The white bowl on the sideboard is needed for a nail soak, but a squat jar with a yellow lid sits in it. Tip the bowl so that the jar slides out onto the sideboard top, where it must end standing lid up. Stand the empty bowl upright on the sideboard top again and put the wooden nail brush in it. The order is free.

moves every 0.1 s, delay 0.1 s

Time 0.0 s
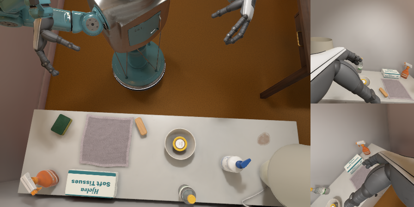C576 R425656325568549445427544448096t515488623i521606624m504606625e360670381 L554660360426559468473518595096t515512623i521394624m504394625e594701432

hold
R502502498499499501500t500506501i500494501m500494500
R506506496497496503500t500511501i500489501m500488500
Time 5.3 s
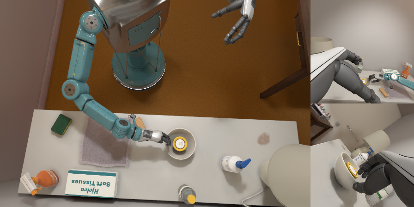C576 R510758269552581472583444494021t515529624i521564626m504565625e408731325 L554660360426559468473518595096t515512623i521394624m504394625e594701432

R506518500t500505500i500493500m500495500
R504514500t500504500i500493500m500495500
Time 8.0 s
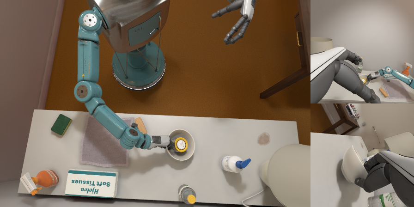C576 R512756262527591469596479521000t517539623i522552624m505555624e428719319 L555660360426559468473518595096t515512623i521394624m504394625e594701432

R498491491491493516500
R499492492490494516500
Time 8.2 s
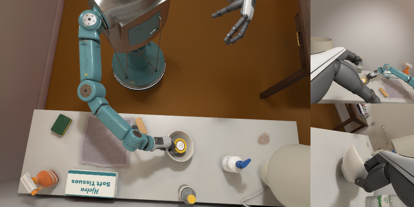C576 R511753259516592464596494528000t517539623i522552624m505555624e433715318 L554660360426559468473518595096t515512623i521394624m504394625e594701432

R500493493490494516500
R501493495490494516500
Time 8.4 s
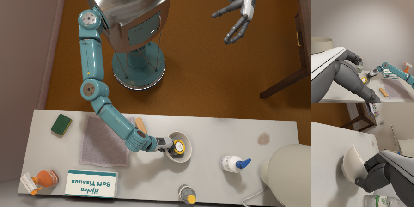C576 R511752258510591459595504531000t517539623i522552624m505555624e437711318 L554660360426559468473518595096t515512623i521394624m504394625e594701432

R503494498490495514500
R504495500490496513500
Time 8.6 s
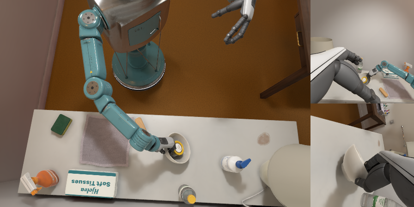C576 R511750257500587451592519535000t516539623i522552624m505555624e441709319 L555660360426559468473518595096t515512623i521394624m504394625e594701432

R505496501492498510500
R506496503493499508500
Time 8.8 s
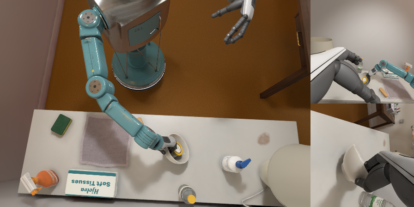C576 R511749257496585447589527536000t517539623i522552624m505555624e443707319 L554660360426559468473518595096t515512623i521394624m504394625e594701432

R507495505494499507500
R507495506494499507500
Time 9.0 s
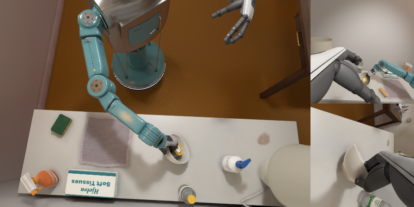C576 R513748257491581442587534535000t517539623i522552624m505555624e444706319 L554660360426559468473518595096t515512623i521394624m504394625e594701432

R508495506494500508500
R508496506493500508500
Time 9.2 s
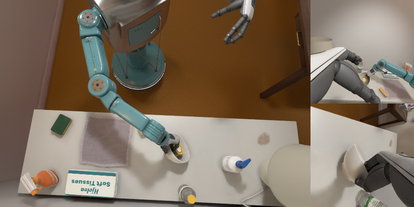C576 R514747259487578439585540533000t517539623i522552624m505555624e445705320 L554660360426559468473518595096t515512623i521394624m504394625e594701432

R508495507493500508500
R507496506494500507500
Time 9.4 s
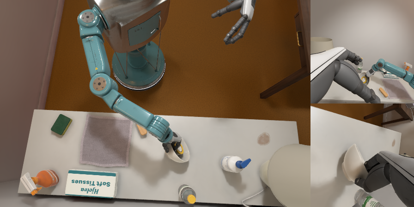C576 R515746260483574435583546531000t517539623i522552624m505555624e447704320 L554660360426559468473518595096t515512623i521394624m504394625e594701432

R506496505495500506500e508492503
R504497503497500505500
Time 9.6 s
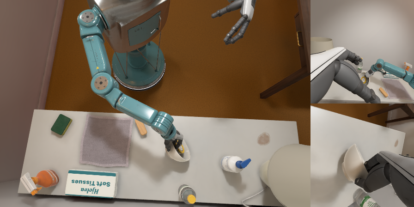C576 R516745261481572433581550530000t517539623i522552624m505555624e448703321 L554660360426559468473518595096t515512623i521394624m504394625e594701432

hold
R500500500499500501500
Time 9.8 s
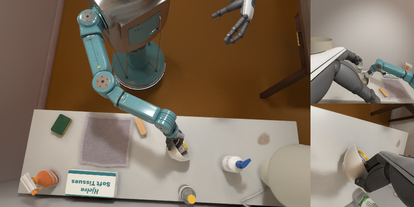C576 R517744261479570432580552530000t517539623i522552624m505555624e450702321 L554660360426559468473518595096t515512623i521394624m504394625e594701432

hold
hold
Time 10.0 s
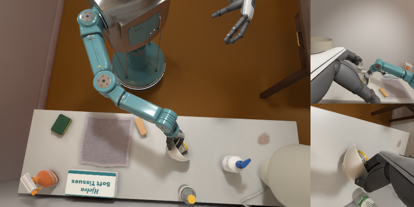C576 R517744261479570432580552529000t517539623i522552624m505555624e449702321 L554660360426559468473518595096t515512623i521394624m504394625e594701432

hold
hold
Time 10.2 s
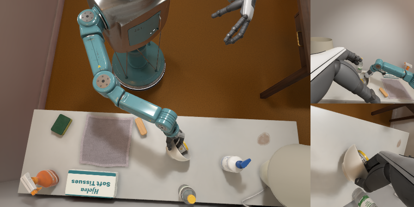C576 R517744261479570432580552529000t517539623i522552624m505555624e449702321 L555660360426559468473518595096t515512623i521394624m504394625e594701432

R500501500
hold
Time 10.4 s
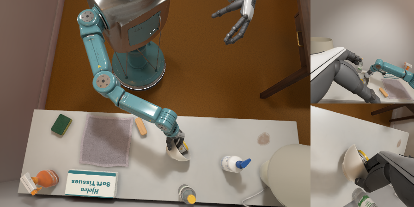C576 R517744261479570432580552529000t517539623i522552624m505555624e449702321 L554660360426559468473518595096t515512623i521394624m504394625e594701432

R500501500
hold
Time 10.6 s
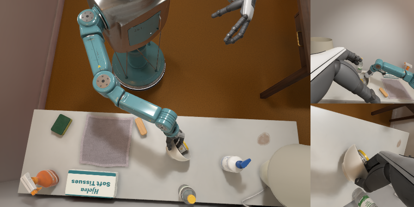C576 R517744261479570432580552529000t517539623i522552624m505555624e449702321 L554660360426559468473518595096t515512623i521394624m504394625e594701432

hold
R502500501498501503500
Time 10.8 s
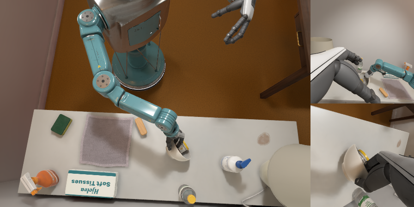C576 R517744261479570432580552529000t517539623i522552624m505555624e449702321 L554660360426559468473518595096t515512623i521394624m504394625e594701432

R505499502497501505500
R506498503497500505500
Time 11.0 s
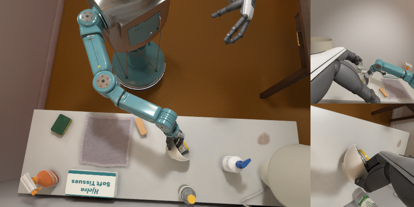C576 R517744262477568431579554528000t517539623i522552624m505555624e451701322 L554660360426559468473518595096t515512623i521394624m504394625e594701432

R505499502498500504500
R502500501
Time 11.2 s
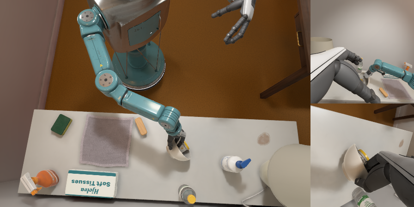C576 R518744262476567430577557527000t517539623i522552624m505555624e453701322 L554660360426559468473518595096t515512623i521394624m504394625e594701432

R501500501499500502500
hold
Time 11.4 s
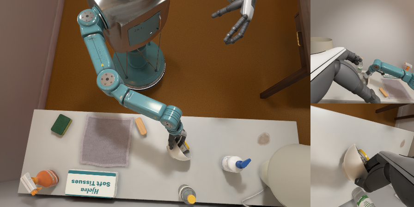C576 R519743263475566429577558527000t517539623i522552624m505555624e453701323 L554660360426559468473518595096t515512623i521394624m504394625e594701432

hold
R498501498501500498500
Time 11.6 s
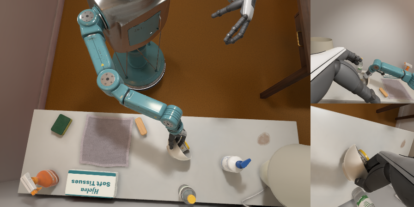C576 R519743263474566429576559527000t517539623i522552624m505555624e453701323 L554660360426559468473518595096t515512623i521394624m504394625e594701432

R495502497502500496500
R489505494504500493500
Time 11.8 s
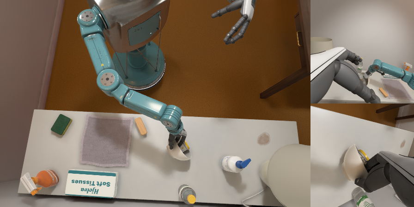C576 R518744262477568430578556528000t517539623i522552624m505555624e451701322 L554660360426559468473518595096t515512623i521394624m504394625e594701432

R485507492506500490500
R481509491508500487500
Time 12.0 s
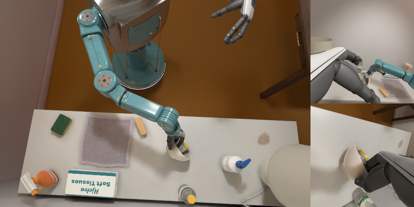C576 R515745261482572433582549530000t517539623i522552624m505554624e446703320 L555660360426559468473518595096t515512623i521394624m504394625e594701432

R479510491508500486500
R477510491508500486500
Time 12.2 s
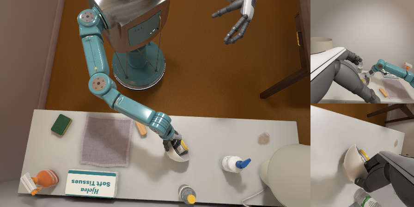C576 R512747260488577437585540533000t517539623i522552624m505554624e439706319 L555660360426559468473518595096t515512623i521394624m504394625e594701432

R477509491508500486500
R478508492508500485500
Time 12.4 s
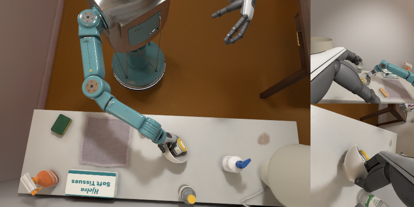C576 R508749258496581442589529535000t517539623i522552624m505554624e433709318 L555660360426559468473518595096t515512623i521394624m504394625e594701432

R480507492508501486500
R483506493507501488500
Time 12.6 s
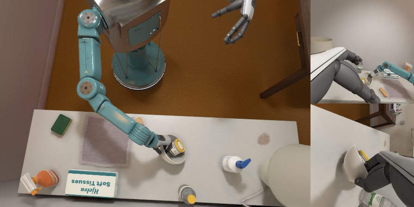C576 R503751256507585448592514536000t517539623i522552624m505554624e428712318 L554660360426559468473518595096t515512623i521394624m504394625e594701432

R488505494505500491500
R493504496503500495500
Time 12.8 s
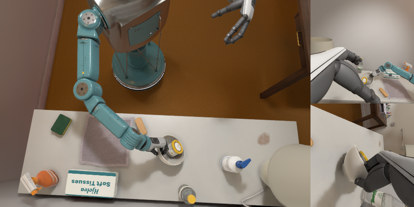C576 R501752255512586451593507536000t517539623i522552624m505554624e425714318 L555660360426559468473518595096t515512623i521394624m504394625e594701432

R497503498502500497500
hold
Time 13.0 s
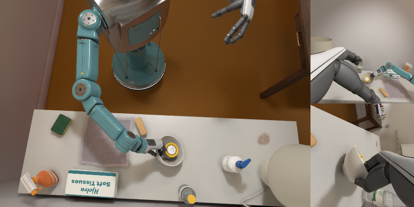C576 R500753254516587453593502536000t517539623i522552624m505554624e425715318 L554660360426559468473518595096t515512623i521394624m504394625e594701432

R499501500
hold
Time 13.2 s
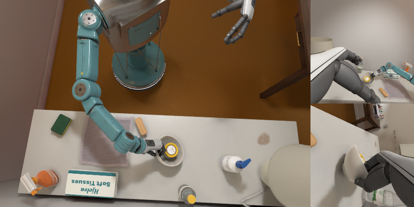C576 R500753254517587453593502536000t517539623i522552624m505554624e425715318 L554660360426559468473518595096t515512623i521394624m504394625e594701432

hold
hold
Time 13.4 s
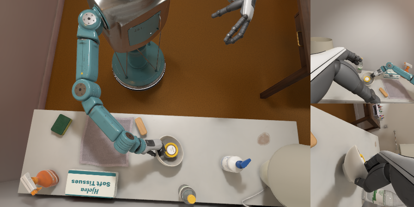C576 R500753254517587453593502536000t517539623i522552624m505554624e425715318 L554660360426559468473518595096t515512623i521394624m504394625e594701432

R502499501498500503500
R505497503497500506500e503491498
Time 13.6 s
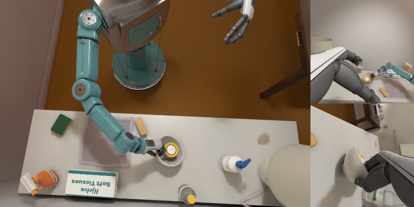C576 R500753254516587453593502536000t517539623i522552624m505554624e425715318 L554660360426559468473518595096t515512623i521394624m504394625e594701432

R510495506494500511500
R514494507492500515500
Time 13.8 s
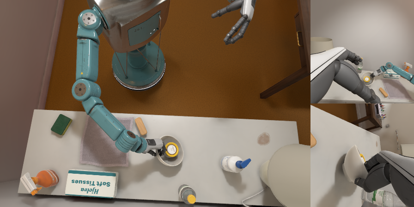C576 R501752255512586451593508536000t517539623i522552624m505554624e426712318 L554660360426559468473518595096t515512623i521394624m504394625e594701432

R516492509491500517500
R517491510490500518500
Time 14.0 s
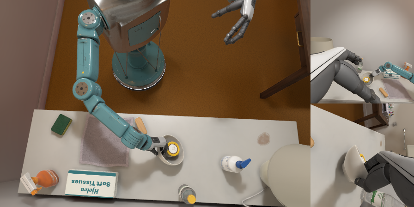C576 R504751257502584445591521535000t517539623i522552624m505554624e430709318 L554660360426559468473518595096t515512623i521394624m504394625e594701432

R517489510490500518500
R520488511490500517500
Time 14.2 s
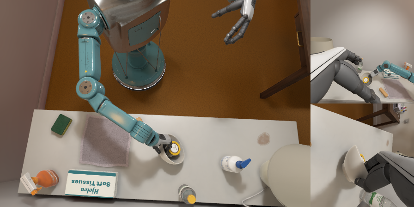C576 R507748259489578438587538533000t517539623i522552624m505554624e435706318 L554660360426559468473518595096t515512623i521394624m504394625e594701432

R521489512490500518500
R521491512490499518500
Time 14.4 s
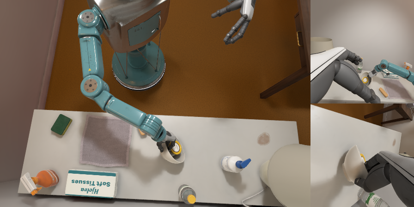C576 R510746260482573434583547530000t517538623i522552624m505554624e442703319 L554660360426559468473518595096t515512623i521394624m504394625e594701432

R519493511491499516500
R517495510492500514500
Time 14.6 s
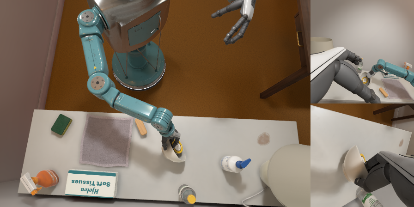C576 R515743263472563428574562526000t517539623i522552624m505554624e449701321 L554660360426559468473518595096t515512623i521394624m504394625e594701432

R515496509493500513500
R514496508494500512500
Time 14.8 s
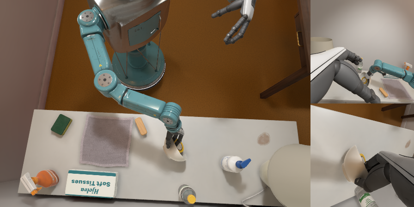C576 R517742264468558425570568523000t517539623i522552624m505554624e455700323 L554660360426559468473518595096t515512623i521394624m504394625e594701432

R512496507493500512500
R510496506493500512500
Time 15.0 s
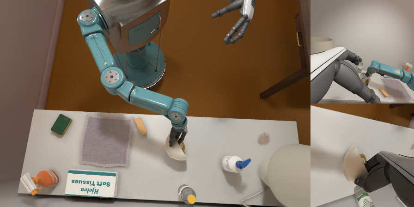C576 R519741266463552423564574520000t517539623i522552624m505554624e461699326 L555660360426559468473518595096t515512623i521394624m504394625e594701432

R509496506493500511500
R510497506494500510500
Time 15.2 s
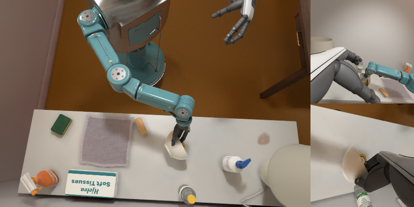C576 R522740267458543420556582515000t516539622i522552624m505555625e467699329 L554660360426559468473518595096t515512623i521394624m504394625e594701432

R508498505495500508500
R505499504m499490495
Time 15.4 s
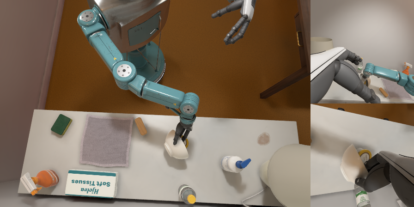C576 R523740268456537418550586512000t516540622i522552624m505556625e471699332 L555660360426559468473518595096t515512623i521394624m504394625e594701432

R502499502499500502500
hold
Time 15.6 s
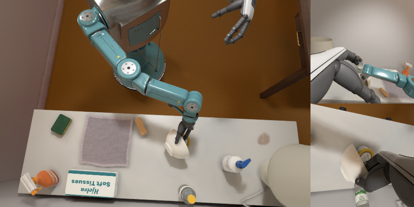C576 R524740268455536418549586511000t516539622i522552624m504556625e472700333 L554660360426559468473518595096t515512623i521394624m504394625e594701432

hold
hold
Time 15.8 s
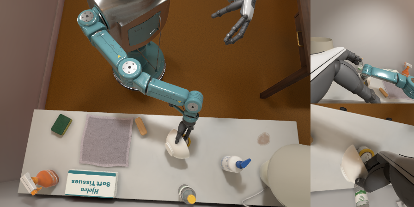C576 R524740268455536418549587511000t516539622i522552624m504556625e473700334 L555660360426559468473518595096t515512623i521394624m504394625e594701432

hold
hold
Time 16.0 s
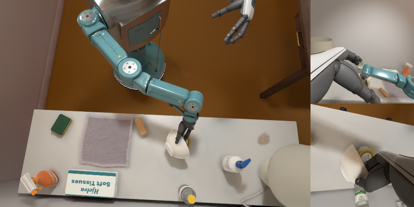C576 R524740268455536418549587511000t516539622i522552624m504556625e473700334 L554660360426559468473518595096t515512623i521394624m504394625e594701432

R496499498501500497500
R491498495503500493500
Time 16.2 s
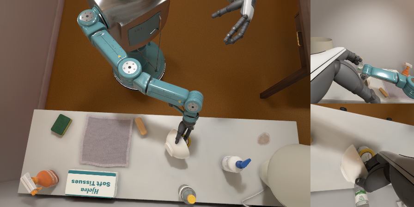C576 R524740268456537418550586511000t516539622i522552624m504556625e471700333 L555660360426559468473518595096t515512623i521394624m504394625e594701432

R483499490506500489500e465494480
R479501488509500485500e457496478
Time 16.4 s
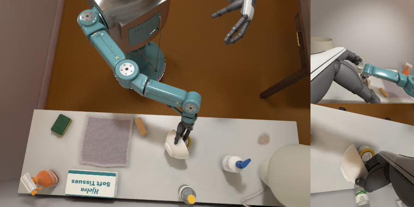C576 R520740266459543420556581515000t516539622i522552624m504556625e465698328 L555660360426559468473518595096t515512623i521394624m504394625e594701432

R477504487510500483500e455501478
R478504488510500483500
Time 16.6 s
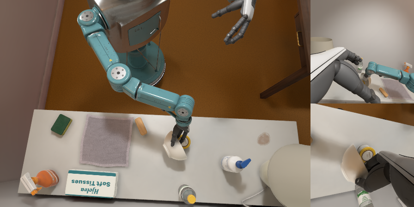C576 R517740264463551423564575519000t516539622i522552624m504556625e456698324 L555660360426559468473518595096t515512623i521394624m504394625e594701432

R479506489510500483500
R480508489510500483500
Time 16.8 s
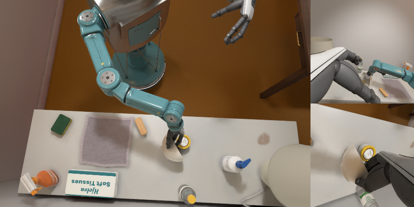C576 R512742261472563428574562525000t516539623i522551624m504555624e447700320 L554660360426559468473518595096t515512623i521394624m504394625e594701432

R481511489510500483500
R482513489510500483500
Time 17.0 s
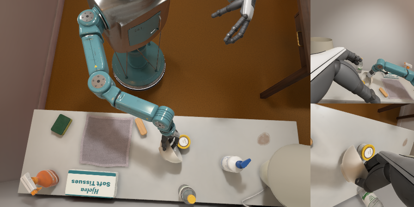C576 R508744259480571433581550529000t516539623i522552624m504555624e440703319 L554660360426559468473518595096t515512623i521394624m504394625e594701432

R482512489509500483500
R482512489509500483500
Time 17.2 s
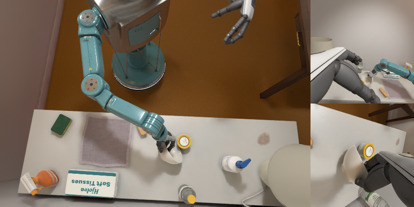C576 R505747257490578438587538532000t516539623i522552624m504554624e433706318 L554660360426559468473518595096t515512623i521394624m504394625e594701432

R482511490510501483500
R482509490510502483500
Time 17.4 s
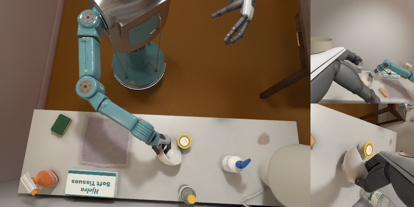C576 R501750255499583444591524534000t516539623i522552624m504554624e428710317 L554660360426559468473518595096t515512623i521394624m504394625e594701432

R481508490509503483500
R480509490509504484500
